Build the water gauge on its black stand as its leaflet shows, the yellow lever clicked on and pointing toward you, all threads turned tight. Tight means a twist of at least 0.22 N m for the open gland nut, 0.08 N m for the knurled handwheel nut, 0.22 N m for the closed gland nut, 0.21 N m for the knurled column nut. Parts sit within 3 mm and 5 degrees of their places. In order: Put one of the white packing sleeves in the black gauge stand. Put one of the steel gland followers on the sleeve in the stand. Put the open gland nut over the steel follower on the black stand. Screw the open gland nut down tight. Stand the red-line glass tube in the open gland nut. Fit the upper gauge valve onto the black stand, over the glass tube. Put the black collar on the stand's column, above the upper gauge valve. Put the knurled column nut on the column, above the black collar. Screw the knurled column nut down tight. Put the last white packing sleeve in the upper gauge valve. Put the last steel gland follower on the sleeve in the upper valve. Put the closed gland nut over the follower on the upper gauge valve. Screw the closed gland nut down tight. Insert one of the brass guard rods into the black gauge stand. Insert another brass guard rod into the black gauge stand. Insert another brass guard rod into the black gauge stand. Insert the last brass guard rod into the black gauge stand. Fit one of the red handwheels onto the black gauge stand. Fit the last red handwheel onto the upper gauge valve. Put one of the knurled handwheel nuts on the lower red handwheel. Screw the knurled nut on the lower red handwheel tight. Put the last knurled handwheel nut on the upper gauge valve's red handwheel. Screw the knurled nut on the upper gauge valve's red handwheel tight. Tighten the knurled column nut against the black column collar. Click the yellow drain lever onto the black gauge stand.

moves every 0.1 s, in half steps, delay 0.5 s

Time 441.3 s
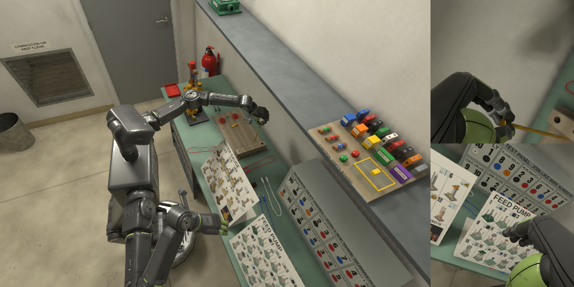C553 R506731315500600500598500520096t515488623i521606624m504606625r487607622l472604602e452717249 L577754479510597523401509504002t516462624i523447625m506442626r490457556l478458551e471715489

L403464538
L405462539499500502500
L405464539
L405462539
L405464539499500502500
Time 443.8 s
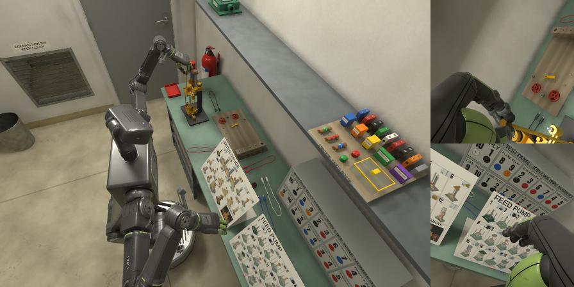C553 R505731316500600500598500520096t515488623i521606624m504606625r487607622l472604602e451717249 L467712537510597520401509505002t515462624i523448625m507442626r490457556l478458551e398725511

hold
L503498497
hold
hold
hold
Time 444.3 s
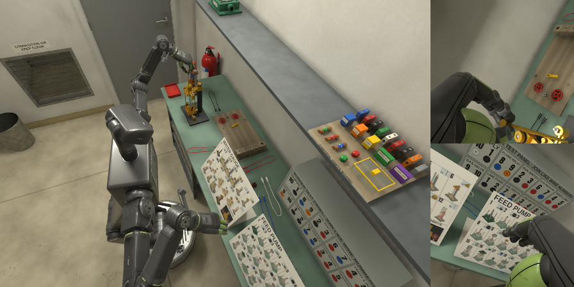C553 R505731316500600500598500520096t515488623i521606624m504606625r487607622l472604602e451717249 L468712538510597521401509505002t515462624i523448625m507442626r490457556l478458551e398724511

L498498496
L497498495498500499500
L497498492497500497500
L495500490498500496500
L495500490498500496500
L494500492
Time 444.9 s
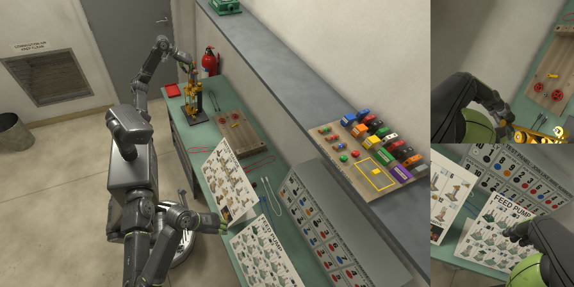C553 R505731316500600500598500520096t515488623i521606624m504606625r487607622l472604602e451717249 L468712538510597521401509505002t515462624i523448625m507442626r490457556l478458551e398725511

hold
hold
hold
hold
Lt501481492i499504498
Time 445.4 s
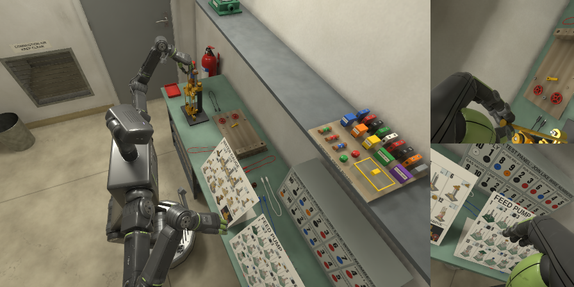C553 R505731316500600500598500520096t515488623i521606624m504606625r487607622l472604602e451717249 L467712536513597519401512504002t515462624i523448625m507442626r490457556l478458551e396726511

hold
hold
hold
L500498500
L499498502
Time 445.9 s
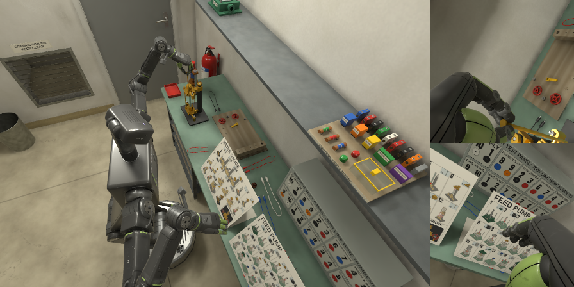C553 R505731316500600500598500520096t515488623i521606624m504606625r487607622l472604602e451717249 L467712536513597519401512504002t515462624i523448625m507442626r490457556l478458551e396726511

L497500503
L498500506
L496500507
L496500507
L495500509t501484494i500502499m498513493
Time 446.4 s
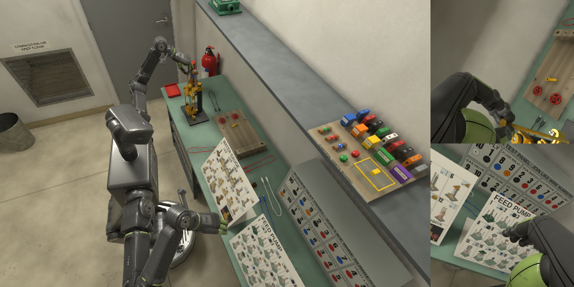C553 R505731316500600500598500520096t515488623i521606624m504606625r487607622l472604602e451717249 L467712536513597519401512504002t515462624i524447625m507442626r490457556l478458551e396726511

L495500509t501487496i500501500m498512494
L496500510
L495500512t500487496m499512494
L495500512
L495500512t499486495
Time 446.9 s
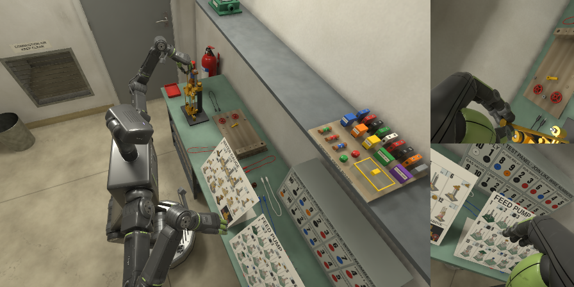C553 R505731316500600500598500520096t515488623i521606624m504606625r487607622l472604602e451717249 L466713539513597519401512504002t515462624i524447625m507442626r490457556l478458551e396726511

L495500512
L495500509t499485494i499503498
L495500509
L495500509
L496498507t498484494i499503499m499512494
